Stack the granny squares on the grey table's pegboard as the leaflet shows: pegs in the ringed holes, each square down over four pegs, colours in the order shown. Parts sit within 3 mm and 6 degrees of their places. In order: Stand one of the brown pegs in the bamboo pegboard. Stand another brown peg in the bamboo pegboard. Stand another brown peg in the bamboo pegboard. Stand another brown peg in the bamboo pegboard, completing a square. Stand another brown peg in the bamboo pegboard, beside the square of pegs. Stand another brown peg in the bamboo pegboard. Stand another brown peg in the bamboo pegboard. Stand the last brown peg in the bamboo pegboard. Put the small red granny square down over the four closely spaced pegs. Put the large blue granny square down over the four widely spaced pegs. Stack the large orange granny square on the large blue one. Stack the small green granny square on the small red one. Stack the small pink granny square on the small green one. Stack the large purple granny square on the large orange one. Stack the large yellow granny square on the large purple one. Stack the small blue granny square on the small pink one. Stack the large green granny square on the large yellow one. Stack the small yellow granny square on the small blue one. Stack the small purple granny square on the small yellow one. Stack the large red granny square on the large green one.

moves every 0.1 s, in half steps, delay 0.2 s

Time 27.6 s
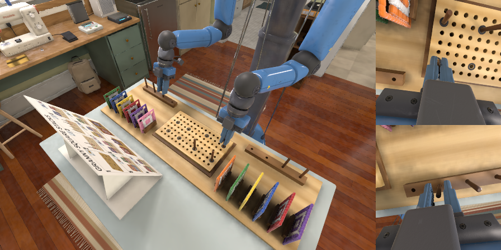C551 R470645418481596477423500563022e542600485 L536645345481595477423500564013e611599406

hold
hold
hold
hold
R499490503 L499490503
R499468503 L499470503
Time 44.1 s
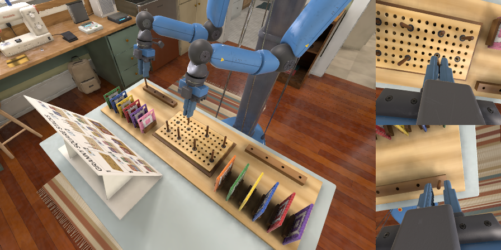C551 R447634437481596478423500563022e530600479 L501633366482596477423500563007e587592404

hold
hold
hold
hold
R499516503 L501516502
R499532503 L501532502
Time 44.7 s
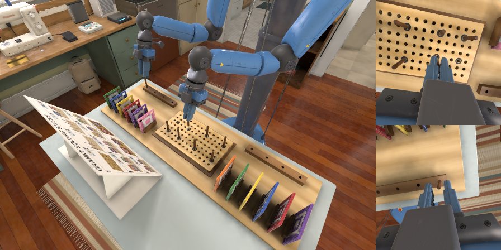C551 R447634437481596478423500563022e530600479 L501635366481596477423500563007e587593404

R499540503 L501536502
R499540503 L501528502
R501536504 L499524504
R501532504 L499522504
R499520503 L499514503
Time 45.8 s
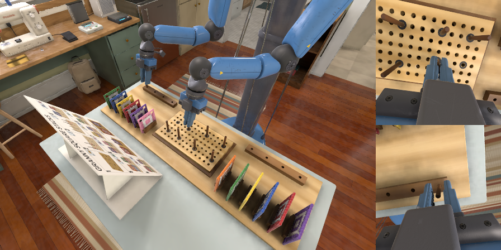C551 R447645437481596478423500563022e532600480 L502644366481595477423500563007e588593405

hold
L499502503
R499498503 L499498503
R499480504 L499478504
R501460502 L499454503
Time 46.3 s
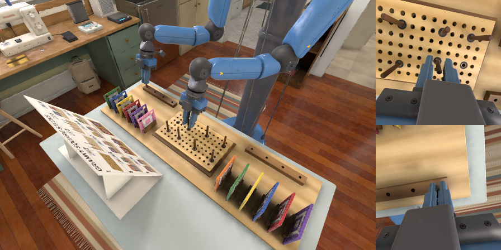C551 R447645437481596478423500563007e532600480 L502645366481596477423500563022e589593405

R509442489 L500428500
R522434470 L506414494501500497503
R539456445 L526426469503500497500
R552486427 L545450444504500494500
R560500418 L558476427506500494500
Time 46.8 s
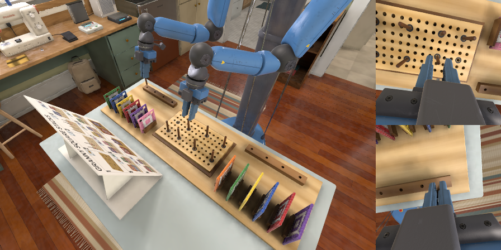C551 R449633434481596478423499564007e530600479 L502630365481596477423500563022e587592404

R562502417497500499500 L564494419506500494500
R562502417 L566502418506500494500
R560502418 L564502419508500493500
R557502417 L564500419508500491500
R557502417 L564500419506500492500
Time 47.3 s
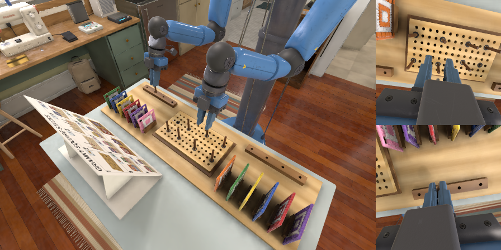C551 R465631411481596478423499564007e533600477 L518623345486598483423500564025e590592396

R559502416 L564502419506498494500
R560502418 L564502419506498494500
R559502420 L564500419506500494500
R553504429 L564500419506500494500
R535518453 L564500419506500492500
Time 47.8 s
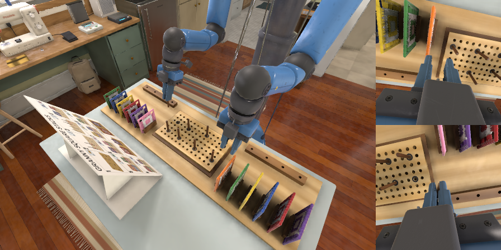C551 R483631385481596478423500564007e531598467 L537623320492599492423499563025e593589382

R516530478 L565500420506500492500
R504522494 L564500423506500494500
L558502431504500494500
L541512451503500495500
L523524474
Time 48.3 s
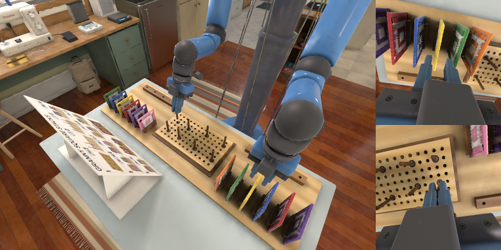C551 R490635376481596477423500564007e531598464 L554624299498600498423500564025e595583369

R497502505 L508518493
hold
hold
L499500504500500500500
hold
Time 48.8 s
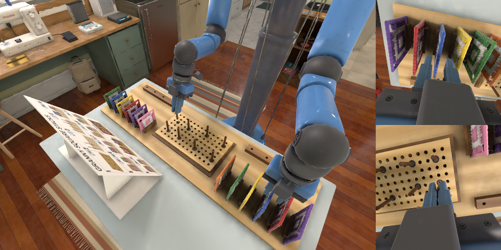C551 R490635376481596477423500564007e531598464 L560627291500600500423500564025e596580364

hold
hold
hold
L500498506
L500496506
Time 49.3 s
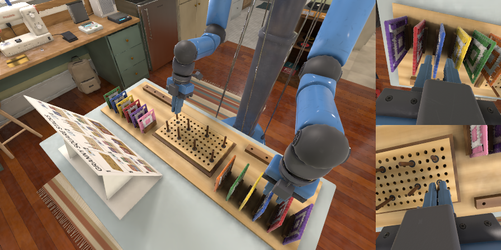C551 R490635376481596477423500564007e531598464 L560627291500600500423500564025e596580364

hold
hold
hold
R501518504
R501534504
R501536504
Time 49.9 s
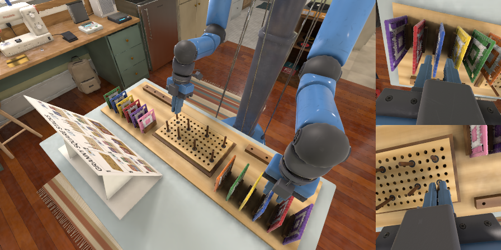C551 R490635376481596477423500564007e531598464 L560627291500600500423500564025e596580364

R501528504
R499526504
R499524503
R499514503
hold
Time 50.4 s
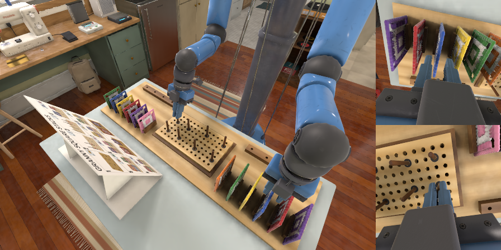C551 R490644376481596477423500564007e532598465 L560627291500600500423500564025e596580364

hold
R499504503500500500515
hold
hold
hold
hold
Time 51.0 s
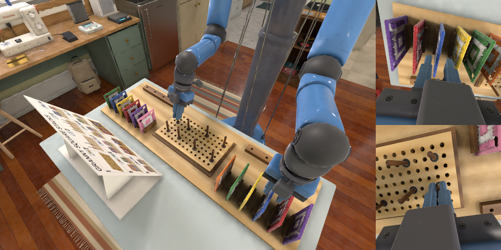C551 R490644376481596477423500564007e532598465 L560627291500600500423500564025e596580364

hold
R499490504
R499472504
R499448503
R497428503
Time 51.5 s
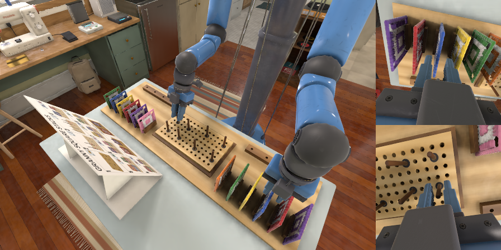C551 R490643376481596477423500564022e532598465 L560627291500600500423500564025e596580364

R482424508501500497503
R456436514506500494500
R431460520510500493500
R414488526512500490500
R408508527513500489500
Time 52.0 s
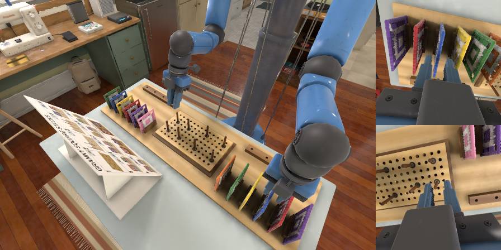C551 R484625377484597480423500564022e526596458 L560627291500600500423500564025e596580364

R405512526513500489500
R407510525512500490500
R408510527512500492500
R410512529512500492500
R414512526512500492500
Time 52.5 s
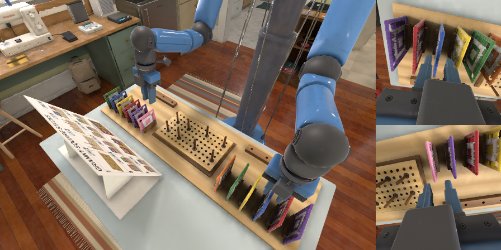C551 R459627384494599491423501563025e510589450 L560627291500600500423500564025e596580364

R431516522510500493500
R458524513
R483524507502500499500
R496512506
hold
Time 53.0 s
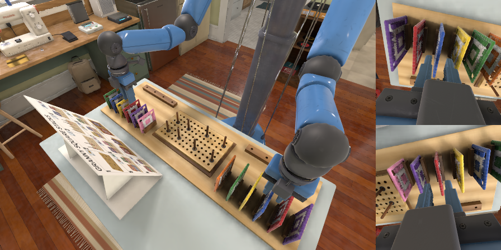C551 R441631388501600500423501563025e498581445 L560627291500600500423500564025e596580364

hold
hold
R501516502 L499514504
R501530502 L499528504
R501534502 L501532504
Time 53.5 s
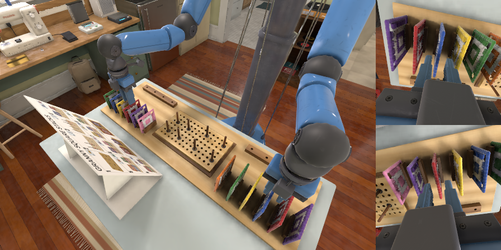C551 R441632389500600500423500563025e498581446 L560627291500600500423500564025e596580364

R501528504 L501528504
R501518504 L499516504
L500504506
hold
R501500502500500500475 L499500504500500500475
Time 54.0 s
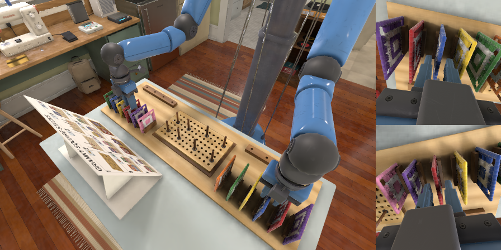C551 R441639388500600500423500563025e499582446 L560634291500600500423500564025e596581365

hold
hold
R499502504
hold
hold
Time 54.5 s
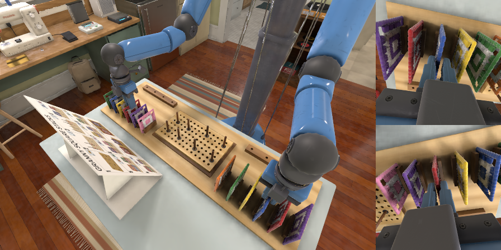C551 R441639388500600500423500563006e499582446 L560634291500600500423500564006e596581365

R499498504 L501496504
R499480504498500501500 L501476504
R501458504497500503500 L502456506496500501500
R502444508490496509500 L505440509488504508500
R506438513482492516500 L509434514480510515500
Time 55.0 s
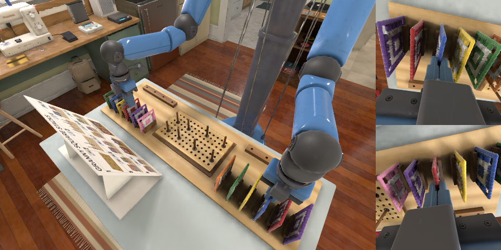C551 R441636388500600499423500563006e499582446 L560630291500600500423500564006e596581365

R509438516476490522500 L510432518474512519500
R512442517474488525500 L511434520471512520500
R509444516474488525500 L512436519471510520500
R508446512474488525500 L510438518471512520500
R513456508478486524500 L500450521469514516500
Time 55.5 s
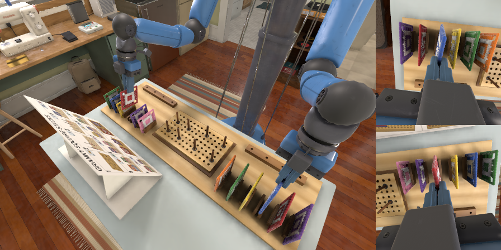C551 R443619391482596480418496557006e508590455 L562612294484596479428503570006e602588374

R522470503481484527500 L494464527470516512500
R528484497486480528500 L486482534471518507500
R536496493490480528500 L477496541470520503500
R537502490493480530500 L475500546467522502500
R537502490491478530500 L475502546469522502500
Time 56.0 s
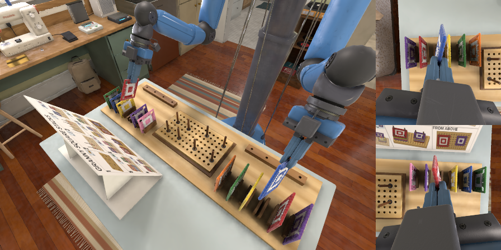C551 R449609391464584460412484545006e520596465 L561602301468584457439516577006e609595387

R539500490491478530500 L472502545469520502500
R539500490493480530500 L472502545469520502500
R539502490493480530500 L473502546469522502500
R541502489493478530500 L473502546469522502500
R541504489493480532500 L472506549468520500500
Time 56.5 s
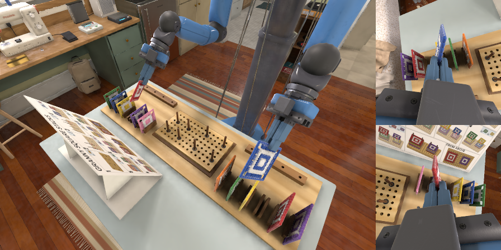C551 R460609387451569446413461529006e534600477 L554602312457569442454539580006e617600406

R542508487495482531500 L470512552468518498500
R543512484498484532500 L468518552467516496500
R545516483498486534500 L465524553467514494500
R545520483499488536500 L463530556467512494500
R544520482501488535500 L463532556466510492500
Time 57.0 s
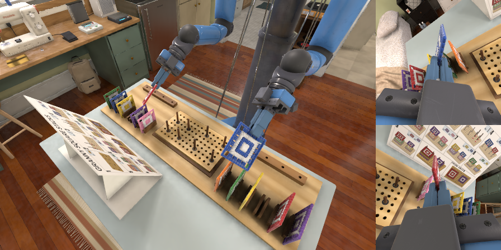C551 R472611383443550435424437517006e544600490 L546605325447550432469564571006e629600421

R544520482501488535500 L464532558466512492500
R546520481500488534500 L464530558466512492500
R546520481500488534500 L464532558466512492500
R544520482501490535500 L464532558466512492500
R543522484503490537500 L465532555465510490500
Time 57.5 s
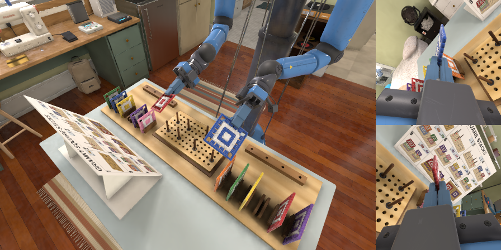C551 R486616376437529428451413509006e544599499 L536614341442528424482587546006e641598423

R537524486503490537500 L469536548465510490500
R527532491503492537500 L479540534465508488500
R516540497503496537500 L490544522465506488500
R509542501505498534500 L494544514467504488500
R505540503503498530500 L495542512471502488500
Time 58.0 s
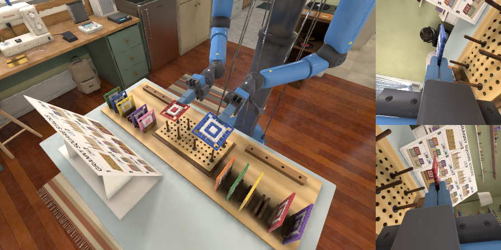C551 R495623372436511424479402503006e541599498 L530623351438511422493598519006e641598419

R503536503502498520500 L497538509481502493500
R503532501502498512500 L498534507491502497500
R501522504 L497520505495500497500
R499508504
hold
